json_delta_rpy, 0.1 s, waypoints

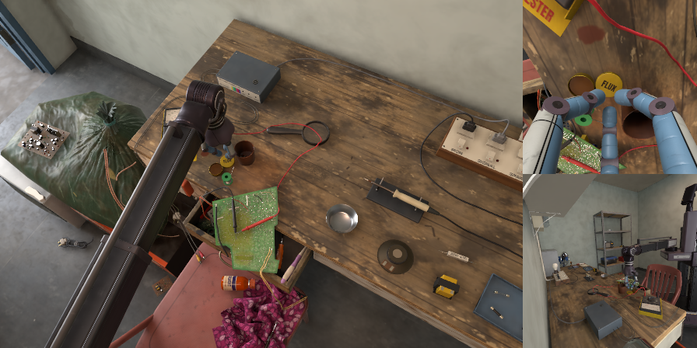R 567 799 58, 0 0 -100, 100 0 0, 14, tips 0 -15 147, 13 8 146, -13 7 147. Camera 631 169 1059, 2 47 -88, 97 -22 -10

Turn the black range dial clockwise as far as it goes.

{"arm": {"position": {"x": 0.0, "y": 0.0, "z": -28.0}, "rotation": {"roll": 0.0, "pitch": 0.0, "yaw": 0.5}, "thumb": {"thumb_x": 0.0, "thumb_y": -0.2, "thumb_z": 0.1}, "index": {"index_x": 0.3, "index_y": 0.3, "index_z": 0.1}, "middle": {"middle_x": 0.1, "middle_y": -0.1, "middle_z": -0.2}}}
